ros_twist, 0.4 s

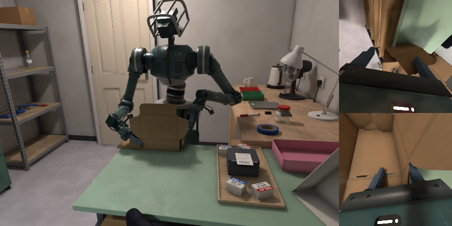R 485 -86 869, 19 83 -52, 93 1 35, 61. L 356 158 916, 53 -29 -80, 84 4 54, 108. Base. Camera 1531 298 1393, -93 -20 -31, -20 98 -3

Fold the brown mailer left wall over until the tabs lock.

right_twist: {linear: {x: 0.000, y: 0.000, z: 0.000}, angular: {x: 0.00, y: 0.00, z: 0.00}}
right_gripper: {position: 0.061}
left_twist: {linear: {x: 0.062, y: -0.132, z: 0.005}, angular: {x: 0.15, y: 0.02, z: 0.10}}
left_gripper: {position: 0.104}
cmd_vel: {linear: {x: 0.000, y: 0.000}, angular: {z: 0.000}}
